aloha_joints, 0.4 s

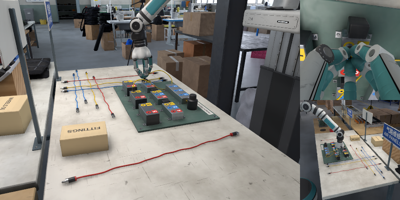R joints 25 70 66 4 52 -160, 630 -251 77, -9 10 -99, -67 73 14, 5, tips 0 -11 147, 13 -4 148, 6 8 146, -6 8 146, -12 -4 148. Torso joints 859. Base. Camera 1000 887 437, -31 -87 -39, -94 33 0
[0.438, 1.225, 1.145, 0.070, 0.903, -2.799, 0.03, 0.000, -0.011, 0.147, 0.013, -0.004, 0.148, 0.006, 0.008, 0.146, -0.006, 0.008, 0.146, -0.012, -0.004, 0.148, 0.859, 0.000, 0.000, 0.000]

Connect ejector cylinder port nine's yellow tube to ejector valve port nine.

[0.438, 1.213, 1.152, 0.065, 0.907, -2.796, 0.08, 0.000, -0.016, 0.147, 0.016, -0.005, 0.147, 0.004, 0.015, 0.146, -0.004, 0.016, 0.147, -0.016, -0.005, 0.147, 0.859, 0.000, 0.000, 0.000]
